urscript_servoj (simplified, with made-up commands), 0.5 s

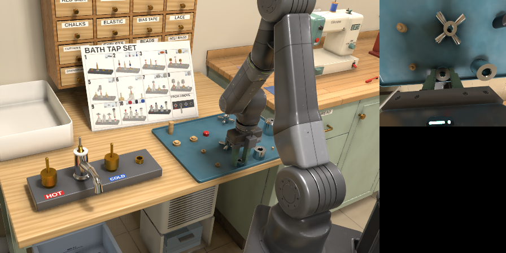R joints 47 37 112 0 31 -6, 257 -310 19, 0 0 -100, -66 -75 0, 33. Torso joints 426. Camera 158 769 760, 22 -83 -51, -95 -30 9
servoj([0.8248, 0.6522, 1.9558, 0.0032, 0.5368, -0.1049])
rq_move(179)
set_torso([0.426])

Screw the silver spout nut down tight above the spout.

servoj([0.6930, 0.5366, 1.9415, 0.0038, 0.6587, -0.0905])
rq_move(255)
